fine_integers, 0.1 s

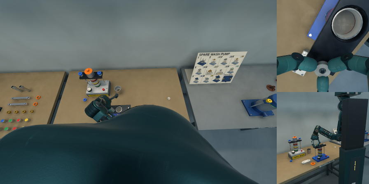R 239 285 183, 0 0 -100, -94 -33 0, 19, tips 0 -19 136, 15 9 136, -15 9 136. Base. Camera 90 18 892, 43 13 -89, 29 -96 0
23901,28519,18284,-25621,18167,-68,1917,0,-1887,13590,1502,867,13566,-1510,872,13576,0,0,0

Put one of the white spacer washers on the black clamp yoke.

23901,28529,17375,-25606,18162,-62,418,0,-1675,13483,1158,699,13367,-1160,701,13377,-5,-3,0
